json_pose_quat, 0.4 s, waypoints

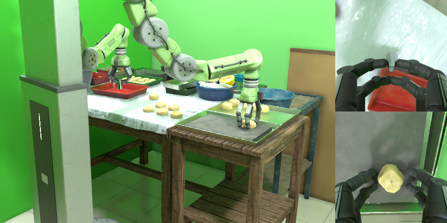R 538 -369 34, 0 -1 -100, 98 18 0, 60, tips 18 -38 147, 18 38 146, -18 38 146, -18 -38 146. L 426 330 96, 0 0 -100, -58 82 0, 13, tips 18 15 131, 18 -14 131, -18 -6 131, -18 5 131. Base. Camera -756 -1250 530, 66 69 -28, 72 -69 1
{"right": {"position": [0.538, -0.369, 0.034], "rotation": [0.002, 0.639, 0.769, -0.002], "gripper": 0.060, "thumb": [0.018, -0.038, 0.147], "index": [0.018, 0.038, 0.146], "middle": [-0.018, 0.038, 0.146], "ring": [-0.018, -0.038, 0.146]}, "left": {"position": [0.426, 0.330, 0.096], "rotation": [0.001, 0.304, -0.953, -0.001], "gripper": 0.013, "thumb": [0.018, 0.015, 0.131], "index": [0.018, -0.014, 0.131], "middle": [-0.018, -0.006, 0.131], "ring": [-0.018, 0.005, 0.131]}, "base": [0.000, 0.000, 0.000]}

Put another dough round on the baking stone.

{"right": {"position": [0.536, -0.360, 0.060], "gripper": 0.062, "thumb": [0.018, -0.039, 0.147], "middle": [-0.018, 0.039, 0.146], "ring": [-0.018, -0.039, 0.146]}, "left": {"gripper": 0.000, "thumb": [0.018, 0.007, 0.127], "index": [0.018, -0.001, 0.123], "middle": [-0.018, 0.005, 0.124], "ring": [-0.018, -0.006, 0.124]}}
